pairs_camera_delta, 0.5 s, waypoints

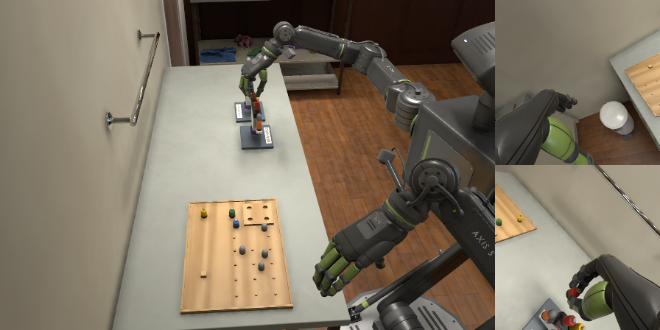R 22 -240 1477, -1 80 61, -95 18 -25, 10, tips 15 34 124, 23 59 125, 6 58 125, -10 43 56, -22 42 51. L 179 185 762, 1 79 61, 96 -18 21, 96, tips 15 12 123, 21 -106 124, 4 -106 125, -13 -107 122, -28 -104 102. Base. Camera 949, -1 -79 -61

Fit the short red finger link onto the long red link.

R: position x=+15 y=-19 z=+45 rotation rx=+0.2 ry=+4.4 rz=+3.3 grip=-10 thumb thumb_x=+3 thumb_y=+19 thumb_z=-7 index index_x=-2 index_y=-10 index_z=-4 middle middle_x=+0 middle_y=-8 middle_z=-4 ring ring_x=+0 ring_y=-1 ring_z=+0 little little_x=+1 little_y=+0 little_z=+1 | L: position x=+0 y=+0 z=+0 | base forward=+0 left=+0 turn_left=+0.0
